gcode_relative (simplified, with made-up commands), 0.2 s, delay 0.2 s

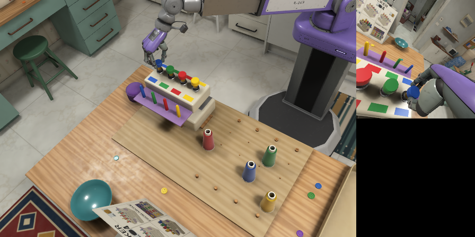R 712 -405 258, -1 1 -100, 97 -25 -1, 24, tips 14 27 122, 24 66 123, 6 66 123, -8 30 72, -17 30 63. Base. Camera 1230 266 1037, -37 -45 -81, -65 75 -11

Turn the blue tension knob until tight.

G91 G1 X-0.2 Y-0.6 Z-0.4 A-0.2 B0.1 C-23.3 S9.5
M100 (thumb) 1.0 0.2 0.0
M100 (index) 0.1 -1.2 0.6
M100 (ring) 0.1 -0.6 -2.0
M100 (little) -0.3 -0.2 -1.1
